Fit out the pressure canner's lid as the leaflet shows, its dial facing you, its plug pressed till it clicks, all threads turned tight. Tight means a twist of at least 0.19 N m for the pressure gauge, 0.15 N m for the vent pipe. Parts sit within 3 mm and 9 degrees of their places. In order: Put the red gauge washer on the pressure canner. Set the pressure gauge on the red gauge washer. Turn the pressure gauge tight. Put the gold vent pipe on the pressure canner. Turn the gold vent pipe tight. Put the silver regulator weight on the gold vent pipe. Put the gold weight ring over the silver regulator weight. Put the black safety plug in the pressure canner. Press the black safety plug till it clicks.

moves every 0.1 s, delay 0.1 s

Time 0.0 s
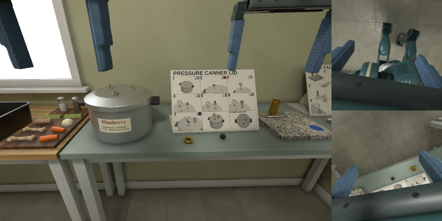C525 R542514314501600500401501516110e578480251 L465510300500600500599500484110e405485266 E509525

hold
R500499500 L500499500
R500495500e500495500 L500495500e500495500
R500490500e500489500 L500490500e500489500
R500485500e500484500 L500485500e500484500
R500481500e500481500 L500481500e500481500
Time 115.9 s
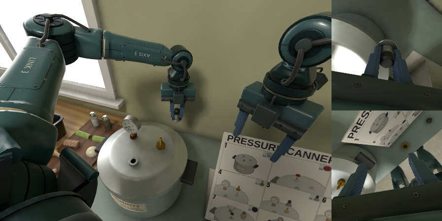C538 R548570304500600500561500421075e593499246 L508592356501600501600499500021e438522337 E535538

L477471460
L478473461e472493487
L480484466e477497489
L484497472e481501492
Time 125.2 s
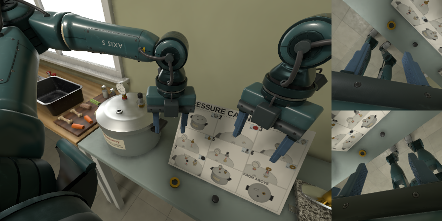C538 R548570304500600500561500421075e593499246 L503581324499600500600501500059e429516332 E535538

L510551496e521515511
L506553497e518520511
L502552499e516521509
L500552500e514525508
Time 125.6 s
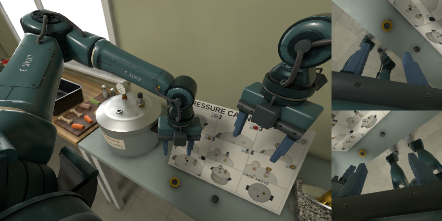C538 R548570304500600500561500421075e593499246 L508603322499600500600501500059e439522337 E535538

L500552500e510536508
L500551500
L499549500
Re500500501 L499542500e505532502
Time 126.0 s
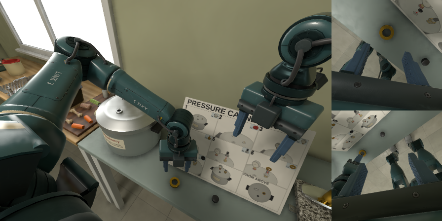C538 R548570304500600500561500421075e593499246 L508629322500600500600500500059e446538341 E535538

L500531500e502528500
L500521500e502516500
L500510500
hold
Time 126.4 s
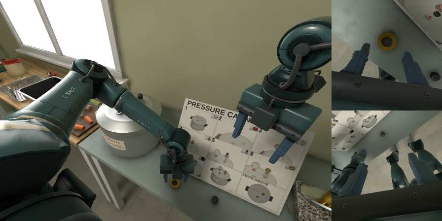C538 R548571304500600500561500421075e593500246 L508642322500600500600500500059e447547341 E535538

L500499501
L500500500
L500502500
L500509503499500500500
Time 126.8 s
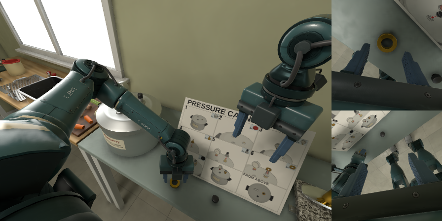C538 R548571304500600500561500421075e593500246 L508642322500600500600500500059e447547341 E535538

L499517506
L499519504
L499515501
L500508500
